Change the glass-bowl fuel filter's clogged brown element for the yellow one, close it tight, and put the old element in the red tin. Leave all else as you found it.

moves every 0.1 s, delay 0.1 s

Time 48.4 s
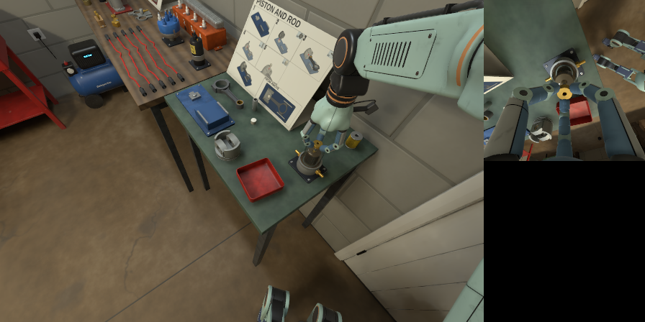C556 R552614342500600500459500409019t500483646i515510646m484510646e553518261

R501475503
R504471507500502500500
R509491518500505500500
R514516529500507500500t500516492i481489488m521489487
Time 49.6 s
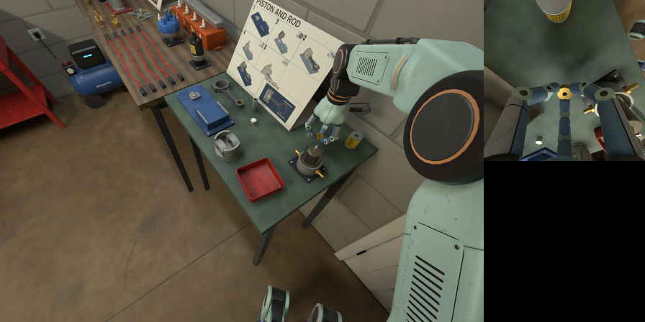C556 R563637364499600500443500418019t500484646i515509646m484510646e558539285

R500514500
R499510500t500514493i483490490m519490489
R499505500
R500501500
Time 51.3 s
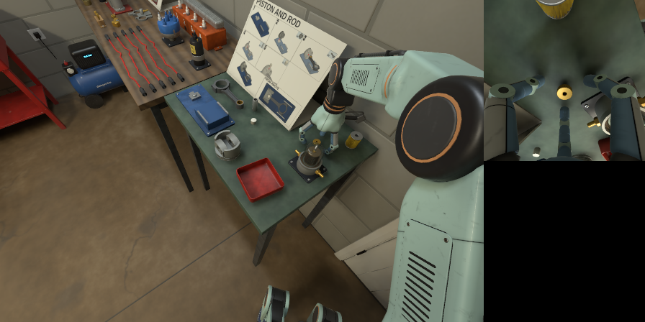C556 R560643366500600500442500418071t500456647i538522646m463522646e554542287

R500493500
R500484500500501500500
R499469499
R498457496
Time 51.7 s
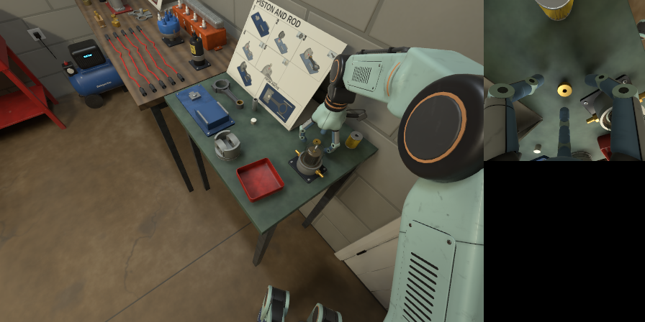C556 R563637365500600500442500418072t500456647i538522646m462522646e558538284

R494453488499503500500
R490454479499506500500
R486458471500507500500
R483464465500508500500
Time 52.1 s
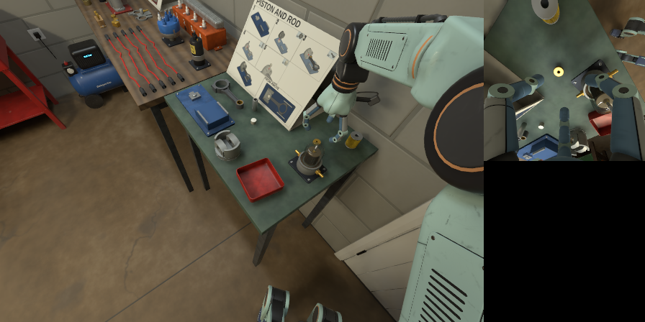C556 R560616358500600501437500422072t500456647i538522646m462522646e555526272

R481474464499509500500
R483486466499509500500
R488508478499506500500
R495528490
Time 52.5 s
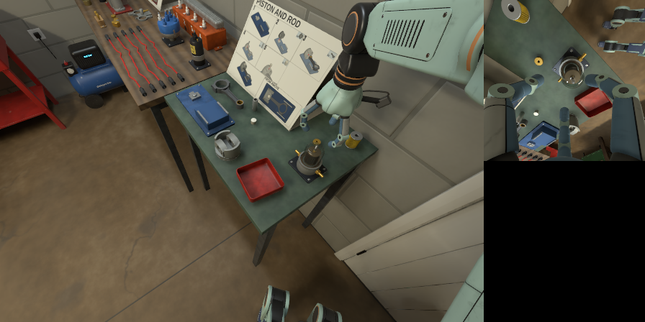C556 R549609345500600501428501431072t500456647i538522646m462522646e550519262

R499538499
R500537500
R500528500
R500520500
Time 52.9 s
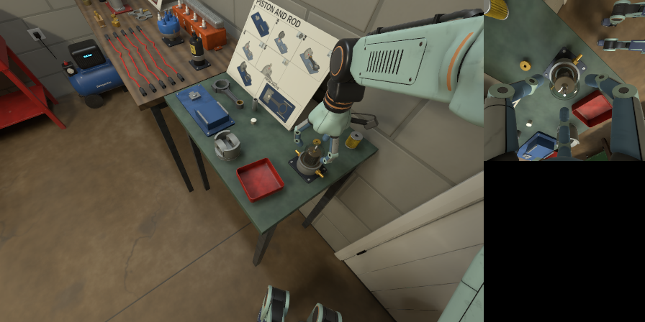C556 R552623342500600500428500431072t500456647i538522646m462522646e553520265

R500510500
R500503500500501500500
R500500500
hold
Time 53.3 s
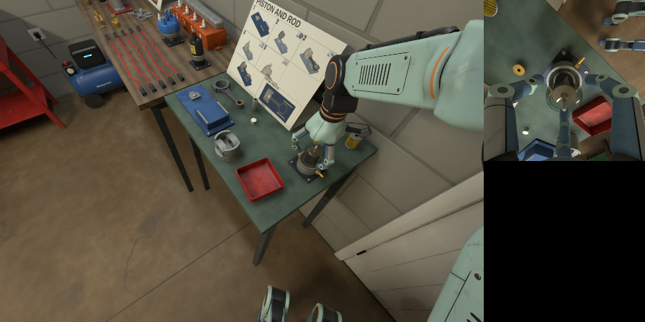C556 R552626342500600500427500432072t500456647i538522646m462522646e553521266

hold
hold
hold
R501501500
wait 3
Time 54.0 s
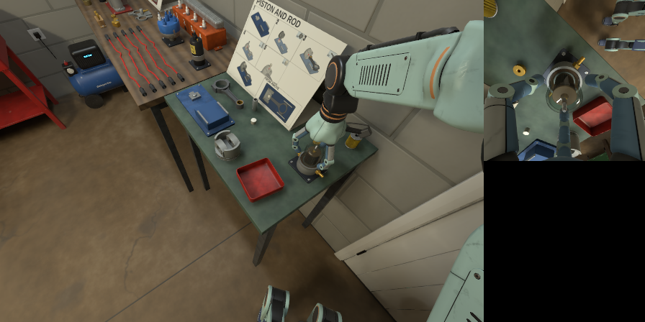C556 R548629344500600500427500432072t500456647i538522646m462522646e550523267

Rt500505500i496497500m504497500
hold
Rt500505500
Rt500505500i496498500m504498500
Rt500505500i496498500m504498500
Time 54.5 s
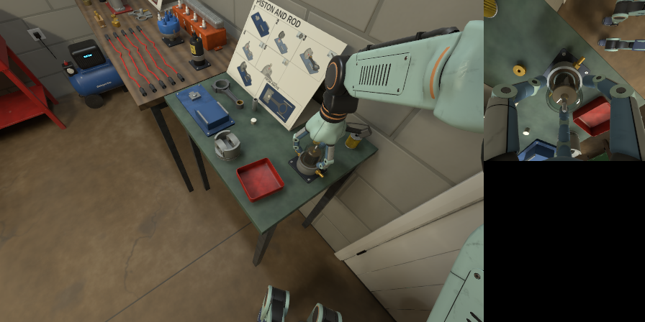C556 R548629344500600500427500432062t500462647i534520646m466519646e550523267

Rt500505500i496498500m504498500
Rt500505500i496498500m504498500
Rt500505500i496498500m504498500
Rt500505500i496498500m504498500
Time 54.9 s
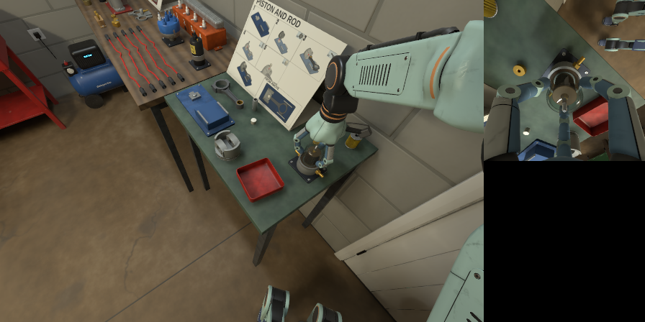C556 R548629344500600500427500432052t500468647i530518647m470518647e550523267

Rt500502499i497498499m503498499
Rt500507498i491494497m509494497
Rt500512496i485491494m516490494
R500496500t500514496i483490494m517490494
R500490500t500513495i484491494
R500480500
R500470500
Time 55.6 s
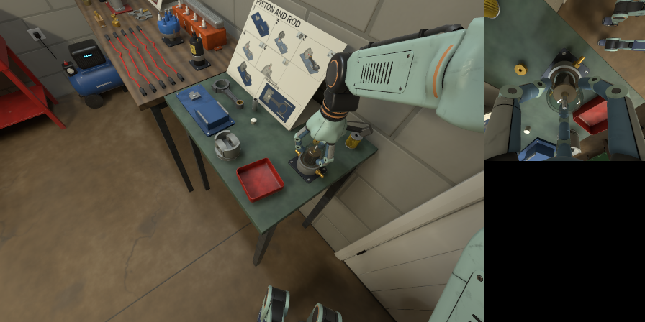C556 R552624342500600500427500432049t500469646i529517646m471517646e553520264

R499463500
R499461499
R497462502
R492464506500501500500
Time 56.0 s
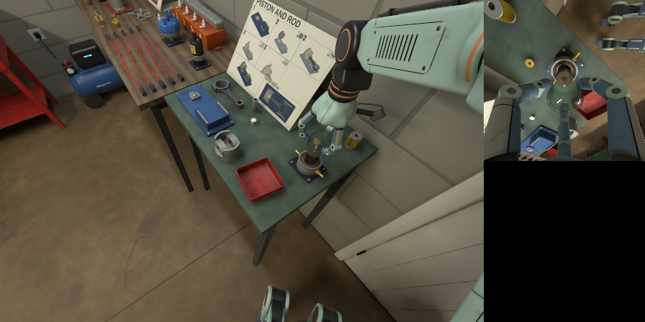C556 R548610344500600500427500432049t500469646i529517646m471517646e549519261

R484480513500504500500
R475505520500506500500
R469524524500507500500
R468531524500507500500
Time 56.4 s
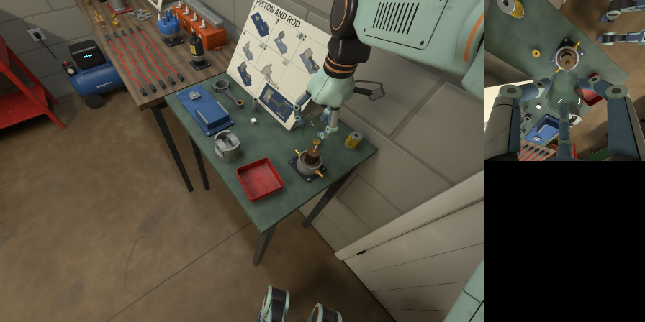C556 R540605350500600500423500437049t500469646i529517646m471517646e546523267

R469534523500507501500
R472534521500507501500
R478536517501506500500
R484539512501504500500
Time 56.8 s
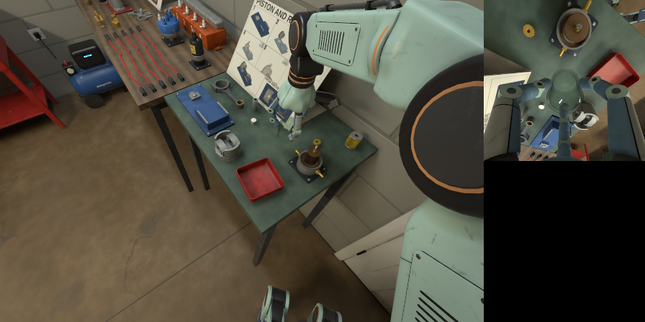C556 R530618358500600499416500445049t500469646i529517646m471517646e544531278

R490535507
R496526503
R499519501
R501513500
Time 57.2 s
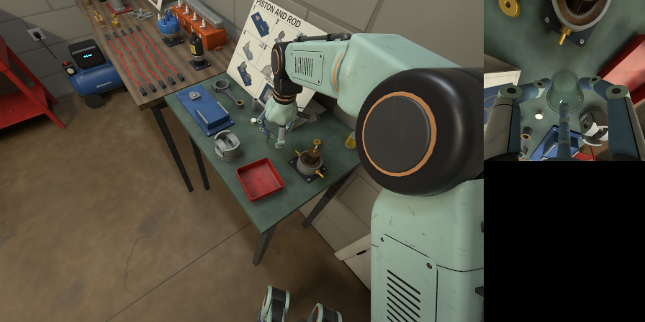C556 R527632361500600500415500447049t500469646i529517646m471517646e543536282

R501508500
hold
hold
hold
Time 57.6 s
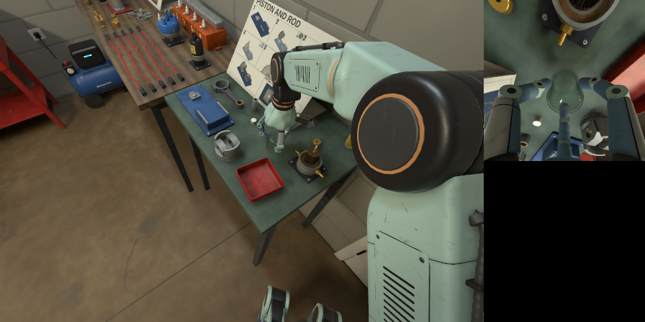C556 R527635361500600500415500447050t500468646i529517646m471517646e543536283

R500500500t500506498i492495497m509495497
Rt500499500i499500500m501500500
Rt500498500i502501500m498501500
Rt500496500i503502500m496502500
Rt500491500i508505500m492504500
Rt500491500m493504500
Ri504503500m495503500
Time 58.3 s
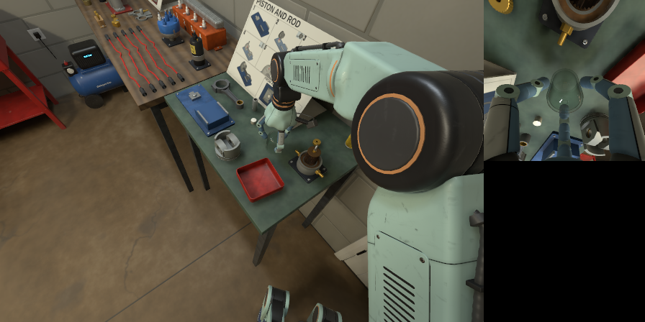C556 R523637363500600500415500447062t500461646i534520646m466519647e539538284

Rm498501500
R500496500
R500490500
R500479499
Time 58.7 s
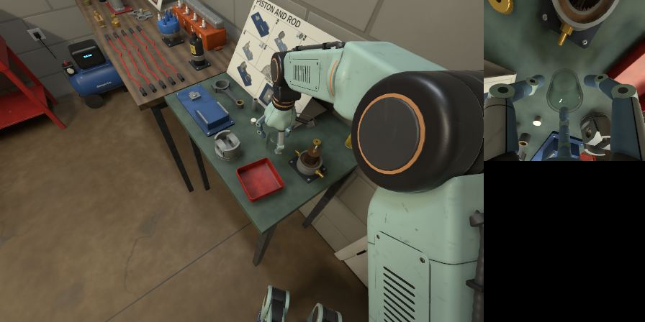C556 R523636363500600500415500447070t500457646i537522646m463521646e539538284

R502467498500501500500
R510462493500503500500
R521466484499505500500
R530473477499507500500
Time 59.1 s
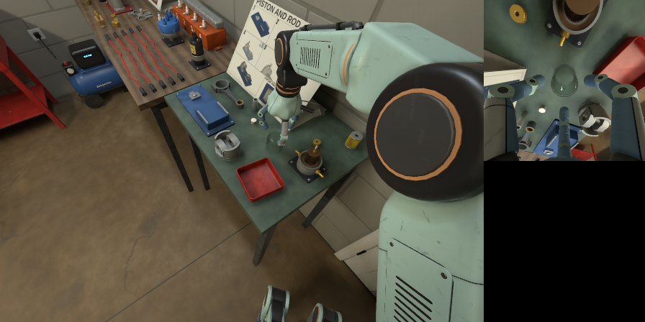C556 R530620359500600500414500450070t500457646i537522646m463521646e545529276

R536483472500508500500
R537494471500508500500
R536504473500508500500
R528516480499507500500
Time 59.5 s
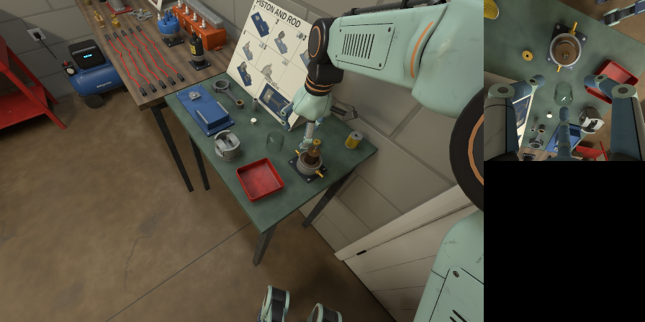C556 R542616349500600501408500461070t500457646i537522646m463521646e548522266

R516527489
R507530495
R502523498500501499500
R500513500
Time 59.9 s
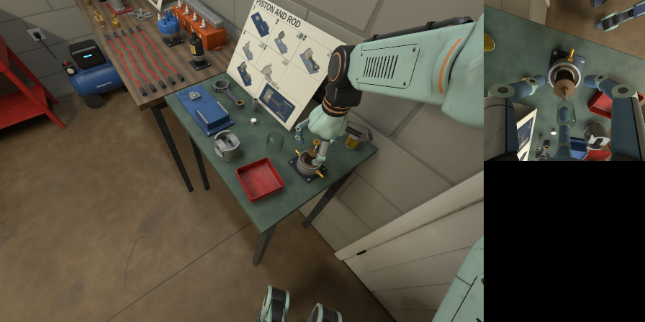C556 R548627344500600500406500465070t500457646i537522646m463521646e550523267

R500506500500500500500
hold
hold
hold
